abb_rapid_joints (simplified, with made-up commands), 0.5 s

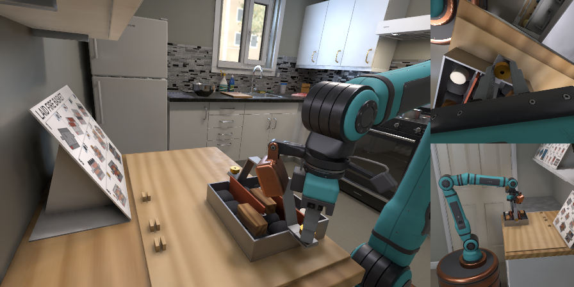R joints -17 -18 118 0 79 53, 456 120 81, 0 0 -100, 60 80 0, 27. Camera 716 420 355, -22 -92 -32, -98 20 7
MoveAbsJ [-16.9,-17.6,118.0,-0.1,79.5,53.5], v10, fine, tool0;
g_MoveTo 26.9;

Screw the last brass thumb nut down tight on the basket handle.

MoveAbsJ [-16.9,-17.5,118.0,-0.1,79.5,0.7], v10, fine, tool0;
g_MoveTo 33.1;
